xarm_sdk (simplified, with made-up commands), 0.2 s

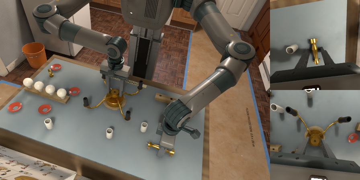R 544 3 83, -1 0 -100, 0 -100 0, 53. L 724 289 26, 0 0 -100, 100 1 0, 50. Base. Camera 1111 212 757, -67 -13 -73, -30 95 10
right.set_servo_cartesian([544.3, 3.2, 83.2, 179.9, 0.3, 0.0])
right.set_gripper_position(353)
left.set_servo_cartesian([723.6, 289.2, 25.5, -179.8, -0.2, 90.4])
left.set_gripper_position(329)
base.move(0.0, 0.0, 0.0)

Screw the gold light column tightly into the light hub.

right.set_servo_cartesian([544.6, 3.0, 77.2, 180.0, 0.3, 0.0])
right.set_gripper_position(293)
left.set_servo_cartesian([723.5, 289.1, 25.6, -179.8, -0.1, 90.4])
base.move(0.1, 0.0, 0.0)
